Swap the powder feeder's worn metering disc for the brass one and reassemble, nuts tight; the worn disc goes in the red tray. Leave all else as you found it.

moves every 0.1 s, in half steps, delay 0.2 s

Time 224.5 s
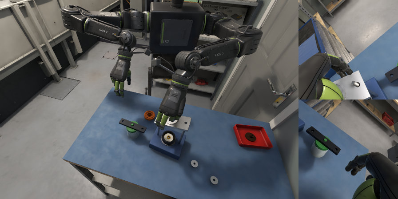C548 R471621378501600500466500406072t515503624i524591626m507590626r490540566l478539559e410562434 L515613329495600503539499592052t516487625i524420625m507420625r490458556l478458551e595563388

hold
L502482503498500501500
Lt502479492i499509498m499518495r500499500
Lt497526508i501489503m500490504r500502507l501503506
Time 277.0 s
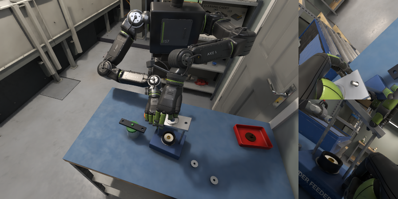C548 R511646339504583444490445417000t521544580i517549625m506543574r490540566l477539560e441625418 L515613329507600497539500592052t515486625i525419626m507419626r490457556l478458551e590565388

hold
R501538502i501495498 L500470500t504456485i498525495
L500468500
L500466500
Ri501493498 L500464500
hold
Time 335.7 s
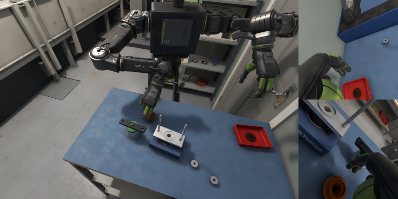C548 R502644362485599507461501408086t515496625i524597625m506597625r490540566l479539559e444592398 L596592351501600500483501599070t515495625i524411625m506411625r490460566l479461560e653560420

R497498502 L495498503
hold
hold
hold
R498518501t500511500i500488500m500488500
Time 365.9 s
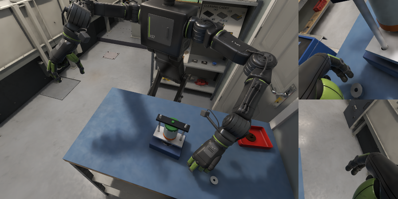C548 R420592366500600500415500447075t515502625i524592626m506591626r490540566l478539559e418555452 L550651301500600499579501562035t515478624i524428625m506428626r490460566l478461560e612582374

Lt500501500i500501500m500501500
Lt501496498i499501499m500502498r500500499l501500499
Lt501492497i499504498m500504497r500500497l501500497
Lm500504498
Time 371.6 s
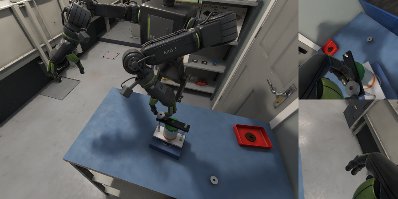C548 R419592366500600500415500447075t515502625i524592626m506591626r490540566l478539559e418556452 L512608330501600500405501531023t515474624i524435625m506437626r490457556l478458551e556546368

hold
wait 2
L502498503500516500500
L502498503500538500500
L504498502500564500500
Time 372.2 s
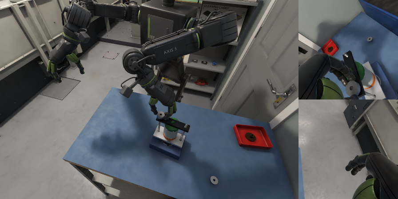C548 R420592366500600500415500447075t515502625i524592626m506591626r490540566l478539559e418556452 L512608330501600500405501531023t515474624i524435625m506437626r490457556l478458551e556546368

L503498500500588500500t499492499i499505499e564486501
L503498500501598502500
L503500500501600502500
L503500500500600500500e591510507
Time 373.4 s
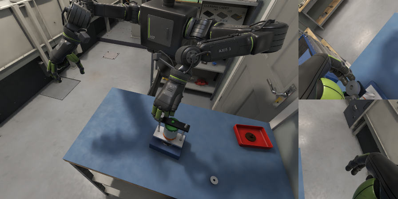C548 R420592366500600500415500447075t515502625i524592626m506591626r490540566l478539559e418556452 L512608330501600499563500578023t516473624i524435626m506436626r490457556l478458551e601553372

L500500503500580500500e490552483
L501500504500582500500e475562476
L502500503503588500500t498493498
L501500504503596500500
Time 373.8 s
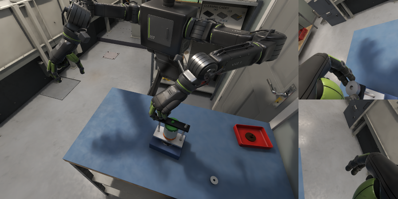C548 R420592366500600500415500447075t515502625i524592626m506591626r490540566l478539559e418556452 L512608330500600499596500528023t516473625i524435626m506436626r490457556l478458551e602562370

L499500506500600500500
L499500506500600500500
L501500504502600499500
L501500504502600499500e379494488
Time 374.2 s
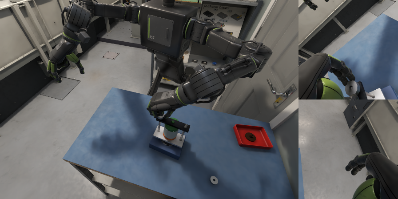C548 R419592366500600500415500447075t515502625i524592626m506591626r490540566l478539559e418556452 L512608330499600499592501460023t514473624i524435626m506436626r490457556l478458551e590568365

L499498506500570500500
L499498506499530498500
hold
hold
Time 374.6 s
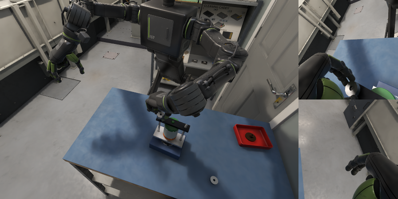C548 R419592366500600500415500447075t515502625i524592626m506591626r490540566l478539559e418556452 L511609330498600501545502411023t514474624i524436626m506437625r490457556l478458551e569568361

L504500502499482498500t501492499i499503499m500503499
L506500501499462498500t501497499i500501499m500501499
L507500503500432500500t501501500i500499500m500499500e579502508
L507500503500404500500t501503500i500498500m500498500
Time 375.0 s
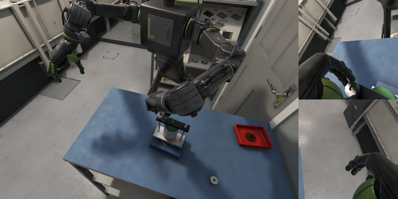C548 R419592366500600500415500447075t515502625i524592626m506591626r490540566l478539559e418556452 L512609330499600500552501415023t513474624i524436625m506436626r490457556l478458551e573568361

L504500502500392500500t501505500i500495500m500496500
L503498500498390501500t501507500i500491500m500492499r500501502l500501501e594488529
L501498502498398501500t501503500r500502506l501502505
L498496504498406501500m500495499r500502504l500501504e556478527
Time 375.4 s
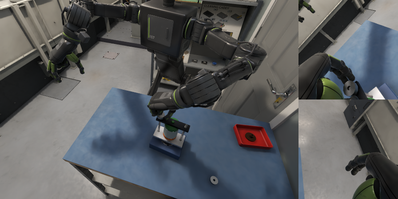C548 R420592366500600500415500447075t515502625i524592626m506591626r490540566l478539559e418556452 L512609331500600500591500458029t513477624i524434625m506431626r490457556l478458551e590568364

L496496505498412501500t501499500i500499500m500499500r501503504l501502506
L496496505498418501500i500501500m500501500r500502504
L498496504498420501500l501501504
L498496504498416501500r500500502e490476500
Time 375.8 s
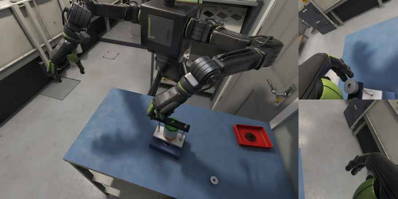C548 R420592366500600500415500447075t515502625i524592626m506591626r490540566l478539559e418556452 L512609330501600499596500529039t514480624i524426625m506425625r490459561l478460555e603564370

L498496504500414500500r500500502e471466494
L497496502500410500500
L498498501500400500500r500500502e431462482
L498498501499392498500r500499501
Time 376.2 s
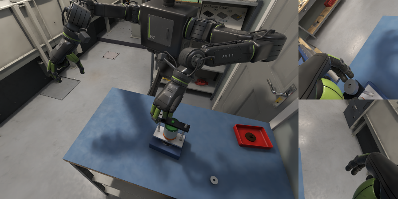C548 R420592366500600500415500447075t515502625i524592626m506591626r490540566l478539559e418556452 L512609331500600500554500584038t515480624i524427625m506427625r490461565l479461559e599557370

L498496501499390498500e397466482
L497498502499390498500
L497496502499390498500
L498498504502390499500e395498493
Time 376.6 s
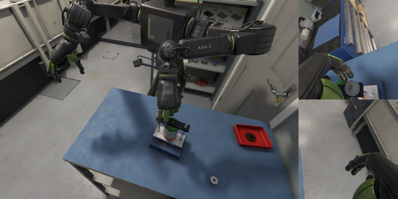C548 R420592366500600500415500447075t515502625i524592626m506591626r490540566l478539559e418556452 L512609330500600500488500599038t515480624i524427625m506427625r490460566l479461559e585551367

L501498504502390499500e397490504
L499498506502408499500
L499496506500450500500
hold
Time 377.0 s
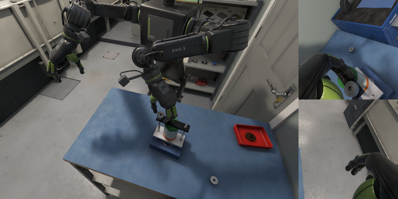C548 R419592366500600500415500447075t515502625i524592626m506591626r490540566l478539559e418556452 L512609330500600500418500558038t515480624i524427625m506427625r490460566l479461559e563549366

hold
hold
Lt500496500i500505500m500504500
hold
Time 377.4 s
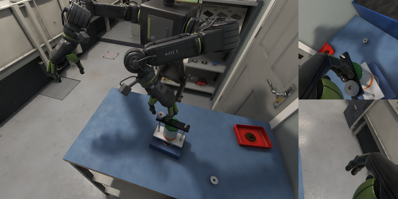C548 R419592366500600500415500447075t515502625i524592626m506591626r490540566l478539559e418556452 L511609330500600500408500539038t515480624i524427625m506427625r490460566l479461559e559550366

Lt500496500i500505500m500504500
L501498502500504500500t500496500i500504500m500504500
L501498502500518500500m500504500e504492502
L502498503500536500500t500499500i500501500m500501500
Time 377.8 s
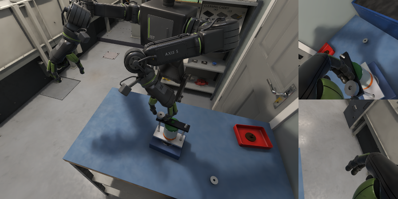C548 R419592366500600500415500447075t515502625i524592626m506591626r490540566l478539559e418556452 L511609330500600500408500539030t515476624i524432625m506430625r490460566l479461559e559550366

L502496503500566500500t501488497i499507498m500505498r500500499l500500499
L502496503500594500500t503472490i498515495m499512495r500500497l500500498
L502498503500606500500t504461482i497520492m499518492l501500497e587494505
L503498505500608500500t503464484i497518493m499516493r500500497
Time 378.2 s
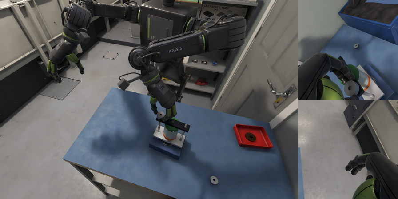C548 R419592366500600500415500447075t515502625i524592626m506591626r490540566l478539559e418556452 L511609330501600500423500564025t516474624i524434625m506433625r490460566l479461559e565548366

L505496504500608500500t501466486i497517494r500500497l501499497
L505496504501608502500t500471489i497516495m500514495e600530513
L505498504501606502500t498477492i498513496m500511496r500500497l500500498
L505498504501602502500t497484495i498509498m501507498r500500497l500500498
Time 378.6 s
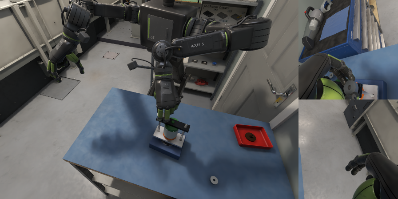C548 R419592366500600500415500447075t515502625i524592626m506591626r490540566l478539559e418556452 L511609330501600500493500600021t518471623i524436625m505435624r490460562l479461556e585549368

L505498504501592502500t496491498i498506499m501505499l500500498e554532514
L506498501500584503500t496495499i499505499m501503499r500499497l500499498
L504498502500580503500t497497499i499504499m500503499l500499498
L504498502500580500500t497498499m500502499r499498499l500499499
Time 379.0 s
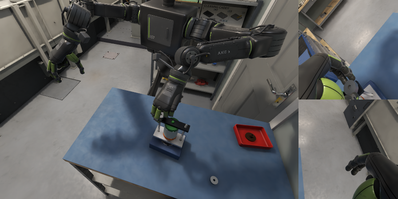C548 R420592366500600500415500447075t515502625i524592626m506591626r490540566l478539559e418556452 L512609331500600499569500572023t516471624i524434626m506433625r490460558l479460553e603557371

L503498500500578500500t498499499i499503499r499499501l500500501e488534486
L503500500503580500500t499497500i499505499m500505499r500499502
L502500503503588500500t501492498i499508498m500506498
L502500503503594500500t502484496i498513497m500510497
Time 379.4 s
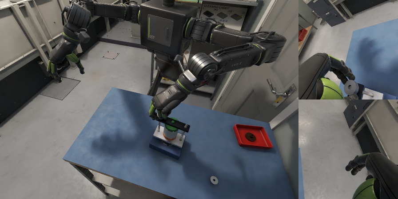C548 R420592366500600500415500447075t515502625i524592626m506591626r490540566l478539559e418556452 L512609330500600498596500528024t514472624i524433626m506433625r490458557l478459552e603562370

L502500503502600499500t502481494i498514496m500511496r500499499l500499499
L501498504502606499500t502485495i498512496m500509496r499499498
L501498504502610499500t501489497i498509497m500507497l500499498e376500477
L501498504501602502500t502494499i499506499m500504499r500499498
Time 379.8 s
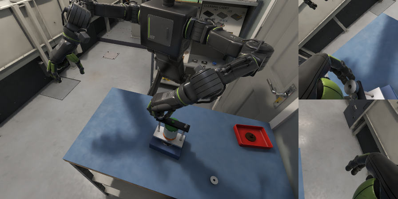C548 R420592366500600500415500447075t515502625i524592626m506591626r490540566l478539559e418556452 L512609330499600499592500460022t514471624i524434626m506434625r490458559l478459553e591567365

L502496506500564500500t502495499i499505499
Lt502494499i499506498
L503498505t501494499i499505499m500502499
Li499504499
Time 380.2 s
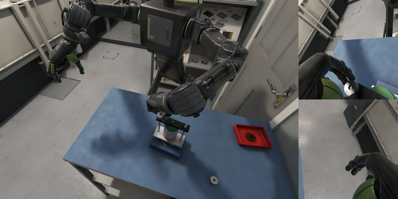C548 R419592366500600500415500447075t515502625i524592626m506591626r490540566l478539559e418556452 L512609330499600500546501411023t514473624i524435626m506434625r490457556l478458551e570567361

L502498503500500500500t502494499r500501500
L501498504
hold
hold
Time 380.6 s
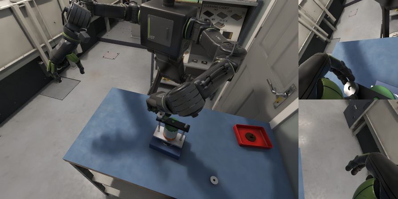C548 R420592366500600500415500447075t515502625i524592626m506591626r490540566l478539559e418556452 L512609330499600500544501410024t513473624i524435626m506434625r490457556l478458551e569567361

L501498504500500500500
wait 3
L501498504500496500500t503494499l500500501
L502498503500482500500t501497500i500502500m500501500
L502498503499464498500t500501500i500499500m500499500l500500499
